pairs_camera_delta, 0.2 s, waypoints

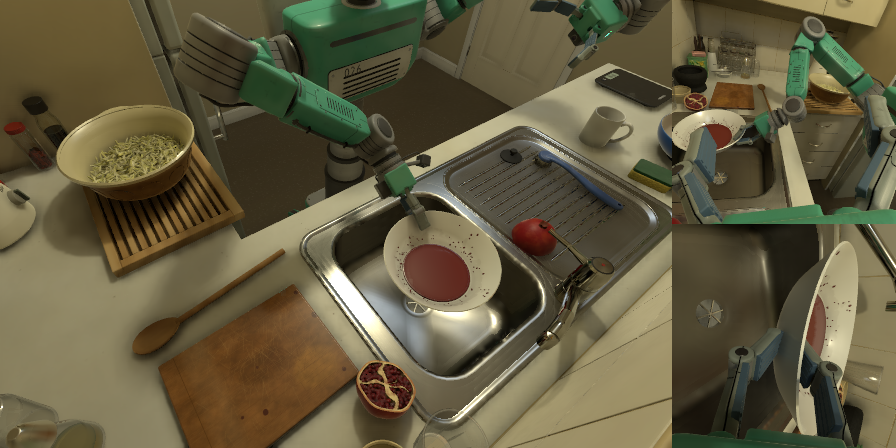R 187 0 738, 51 86 5, 6 2 -100, 6. L 401 -353 631, -91 35 -21, -39 -89 22, 116. Base. Camera 808, 1 -63 -78

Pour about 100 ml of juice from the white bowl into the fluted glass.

R: position x=-2 y=-5 z=-15 rotation rx=-0.8 ry=-0.2 rz=-0.4 grip=-6 | L: position x=+0 y=-1 z=+0 rotation rx=-0.1 ry=+0.0 rz=+0.0 | base forward=+0 left=+0 turn_left=+0.0
